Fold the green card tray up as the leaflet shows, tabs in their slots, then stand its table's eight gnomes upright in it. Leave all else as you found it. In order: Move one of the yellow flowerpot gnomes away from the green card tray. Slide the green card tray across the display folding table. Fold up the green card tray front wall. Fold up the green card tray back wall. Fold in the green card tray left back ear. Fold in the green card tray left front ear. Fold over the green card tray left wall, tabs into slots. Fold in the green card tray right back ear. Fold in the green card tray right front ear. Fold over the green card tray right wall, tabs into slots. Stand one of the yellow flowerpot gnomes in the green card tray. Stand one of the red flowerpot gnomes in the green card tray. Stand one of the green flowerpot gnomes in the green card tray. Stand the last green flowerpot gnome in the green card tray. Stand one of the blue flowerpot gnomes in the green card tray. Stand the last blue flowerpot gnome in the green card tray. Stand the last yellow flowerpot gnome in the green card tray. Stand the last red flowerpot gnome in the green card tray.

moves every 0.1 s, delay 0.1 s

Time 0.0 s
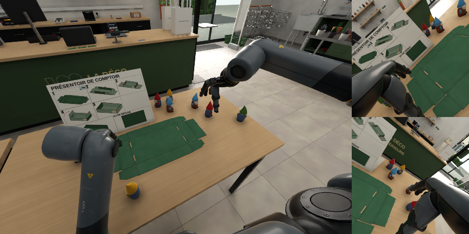C543 R535584366499600500473500596096t517487622i529606624m506607625r482607621e612542288 L438609320500600500527500404096t517513622i529394623m506393625r482393621e442625237 E484543

hold
R500497500 L500497500
R500490500e500491500 L500490500e500491500
R500483500e500482500 L500483500e500482499
R500482499e500479500 L500482500e500480497
R500486499e500485500 L500487499e500485498
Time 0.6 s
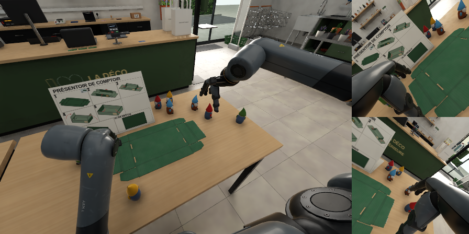C543 R535583366499600500473500596096t517487622i529606624m506607625r482607621e612543288 L438608320500600500527500404096t517513622i529394623m506393625r482393621e442626238 E484543

L500493500e500493499
hold
hold
hold
hold
B497500503
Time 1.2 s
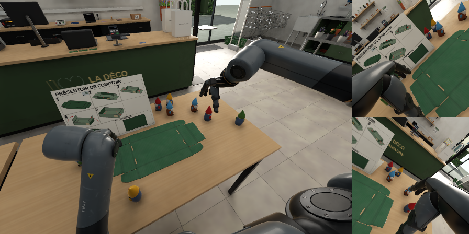C543 R535584366499600500473500596096t517487622i529606624m506607625r482607621e612542288 L438609320500600500527500404096t517513622i529394623m506393625r482393621e442625237 E484543

B489500513
B476499527
R499498497 L499499496 B464499542
B454498553
R499497497 B446497562
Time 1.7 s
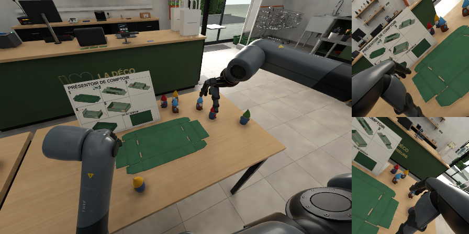C543 R535584366499600499473501596096t517487622i529606623m506607625r482607621e612542287 L438609320500600499527499404096t517513622i529394623m506393625r482393621e442625236 E484543

L500499499 B439496569
B436496571
B435496571
R500500499 B437496569
B442496564
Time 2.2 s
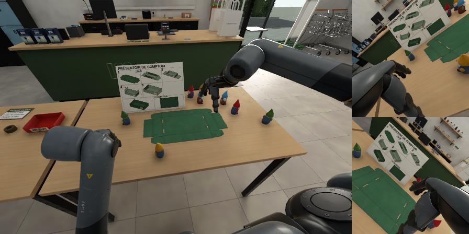C543 R535584366499600500473500596096t517487622i529606623m506607625r482607621e612542288 L438609320500600500527500404096t517513622i529394623m506393625r482393621e442625237 E484543

B449497556
R501501502 B458498545
B469499532
L501500502 B482499519
R501502502 L501501503 B493499505
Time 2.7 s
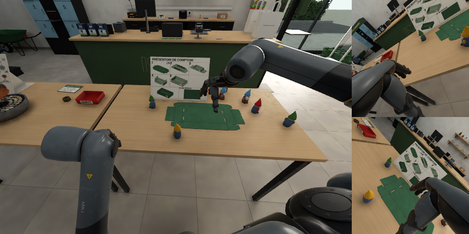C543 R535583366499600500473500596096t517487622i529606623m506607625r482607621e612542289 L438609321500600500527500404096t517513622i529394623m506393625r482393621e442625238 E484543

R501502503 B500499489
B501499471
R502500500 L502500501 B501499454
R503499498 B500499441
R503499498 B500499434
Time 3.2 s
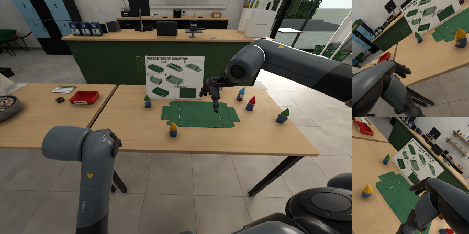C543 R535584366499600499473500596096t517487622i529606623m506607625r482607621e613542287 L439609320500600500527500404096t517513622i529394623m506393625r482393621e443625237 E484543

B500499433
B500499437
B500499446
B500499460
R499499500 B499499477
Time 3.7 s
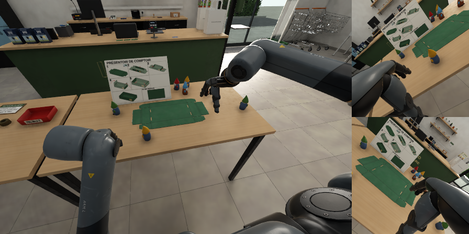C543 R536584366499600500473500596096t517487622i529606623m506607625r482607621e612541287 L439609321500600500527500404096t517513622i529394623m506393625r482393621e442625237 E484543

hold
R497500500 L498500499
L498500499
hold
hold
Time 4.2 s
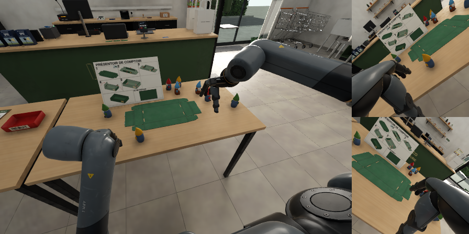C543 R535584366499600500473500596096t517487622i529606623m506607625r482607621e613542288 L439609320500600500527500404096t517513622i529394623m506393625r482393621e442625237 E484543

hold
hold
B500500500 E501500
E515505
E539512
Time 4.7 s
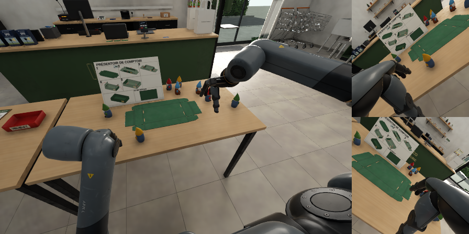C543 R536584366499600500473500596096t517487622i529606623m506607625r482607621e613542287 L439609321500600500527500404096t517513622i529394623m506393625r482393621e442625237 E484543

E559519
E562519
E545514
hold
hold
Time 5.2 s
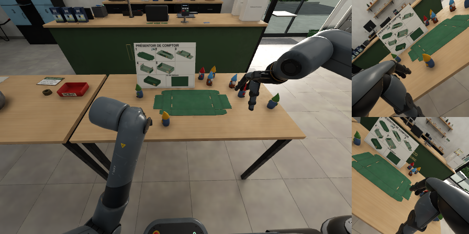C547 R569582353499600500499500600096t517487622i529606623m506607625r482607621e623540257 L464607334500600500501500400096t517513622i529394623m506393625r482393621e446624252 E499548

hold
hold
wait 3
R499501499500500501500
R496504498498500503500
R491507495497499505500
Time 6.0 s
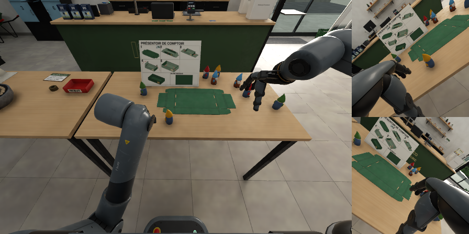C548 R571583351498600500501500600096t517487622i529606623m506607625r482607621e624540255 L466607335500600500499500400096t517513622i529394623m506393625r482393621e446624253 E500548

R486511492495499508500
R483514490493500511500
R479517487492500515500
R475518485491500518500e501506498
R473517483489501520500e501506498
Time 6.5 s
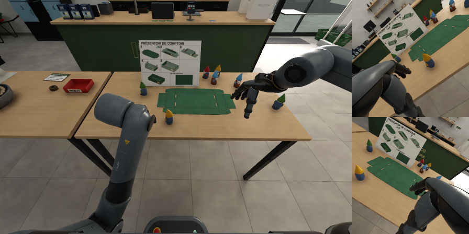C548 R562590346478597488498512599096t517487622i529606623m506607625r482607621e624543255 L466607335500600500499500400096t517513622i529394623m506393625r482393621e446624253 E500548

R471516482487503523500e501508498
R470514482485506525500
R471512483484508527500
R473509486482510530500e502515495
R477507490481514531500e501512494
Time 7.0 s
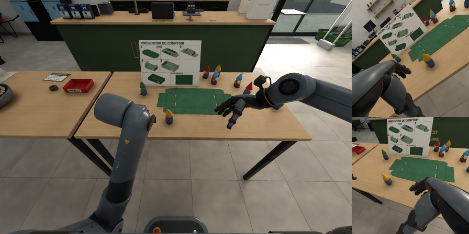C548 R544596336437571470497536593096t517487622i529606623m506607625r482607621e625548253 L466607335500600500499500400096t517513622i529394623m506393625r482393621e446623254 E500548

R483506495479518531500e502514492
R483488512483524532500e501514495
R483459535489531533500e500511499
R487438548492536535500e499506504
R496433550490537537500e499505504
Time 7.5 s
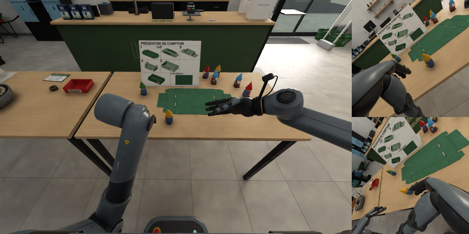C548 R534585345401513494503561579096t517487622i529606623m506607625r482607621e625555251 L466607335500600500499500400096t517513622i529394623m506393625r482393621e446624253 E500548

R509436547487537540500e499505504
R521442543485537542500
R530452538483536543500
R537463532482535545500
R545477527478534551500
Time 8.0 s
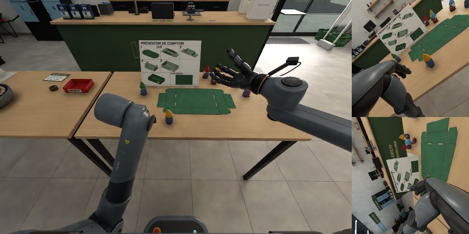C548 R545553371435454560496582557096t517487622i529606623m506607625r482607621e625557254 L466607335500600500499500400096t517513622i529394623m506393625r482393621e446624254 E500548

R551494521474534557500e497513506
R551511513472534559500e497512506
R544524503472534558500e497512506
R535534493472533555500e495513508
R525538490475531553500e496515506
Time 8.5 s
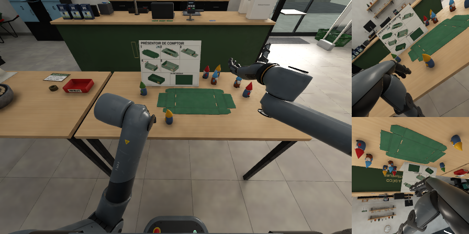C548 R574559379531478592439570537096t517487622i529606623m506607625r482607621e624564256 L466607335500600500499500400096t517513622i529394623m506393625r482393621e446624254 E500548

R517538492478527552500e494518507
R511535494481525550500e494519505
R505533493483524547500e494518504
R500530492483523544500e494518503
R496527490483521541500e493517503
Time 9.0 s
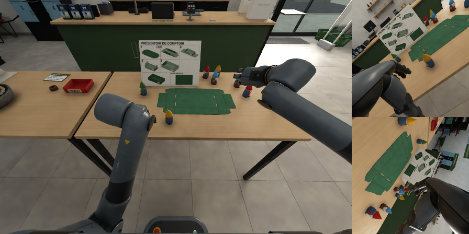C548 R581582373555555563419516556096t517487622i529606623m506607625r482607621e621573259 L466607335500600500499500400096t517513622i529394623m506393625r482393621e446623253 E500548

R493523490484520537500e494515501
R491519490485518532500e494513502
R491516490485516528500e494512502
R491513491486514525500e495511501
R491510492488512521500e496509500
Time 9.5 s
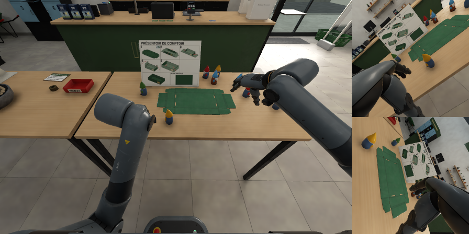C548 R576594366522594526441491581096t517487622i529606623m506607625r482607621e617581260 L466607335500600500499500400096t517513622i529394623m506393625r482393621e446624253 E500548

R492507493490510517500
R493505494492509514500
R494503495493506510500
R496502497495504506500
R499500499498502503500
